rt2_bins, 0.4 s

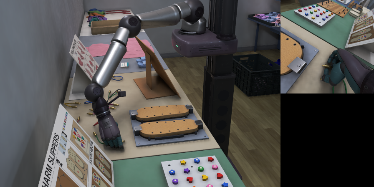R 473 426 -2, -28 -21 -94, -13 98 -17, 11, tips 17 28 106, 18 65 106, 6 43 74, -10 40 66, -22 39 60. Base. Camera 495 1451 689, -10 -90 -42, -99 13 -4

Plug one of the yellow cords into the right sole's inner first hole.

0 128 128 128 128 128 128 240 128 131 129 128 124 129 128 128 128 128 128 128 128 128 128 128 128 128
